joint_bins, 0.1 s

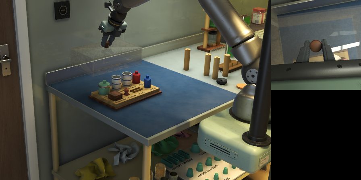R joints -10 38 -1 80 -11 34 22, 743 86 213, 50 -4 -86, -9 -100 0, 26. Torso joints 474. Camera -627 1219 738, 66 -64 -39, -68 -73 3

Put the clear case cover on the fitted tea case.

128 118 128 144 128 122 127 37 128
